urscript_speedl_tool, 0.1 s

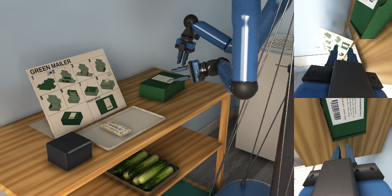R 185 586 1864, -17 98 10, -83 -19 53, 18. L 132 573 1623, -94 26 19, 24 96 -15, 32. Base. Camera 731, 0 39 92, 100 0 0

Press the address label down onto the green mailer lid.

speedl(in_tool([-0.202, -0.032, -0.068, -0.40, 0.00, 0.00]), a=5) # right
rq_move(99) # right
speedl(in_tool([-0.099, -0.028, 0.003, 0.00, 0.00, 0.00]), a=5) # left
rq_move(78) # left
set_base([0.000, 0.000, 0.00])
